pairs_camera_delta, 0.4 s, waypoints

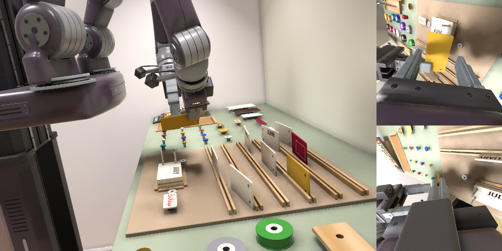R 13 -29 746, 4 54 84, 18 82 -54, 2. L -36 -45 788, 13 84 -53, 5 52 85, 70. Base. Camera 292, -12 -96 -23

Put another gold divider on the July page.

R: position x=-2 y=+0 z=+2 rotation rx=+1.7 ry=+1.6 rz=+2.1 grip=-2 | L: position x=+1 y=+5 z=-3 rotation rx=+0.0 ry=-0.1 rz=-0.1 | base forward=+0 left=+0 turn_left=+0.0
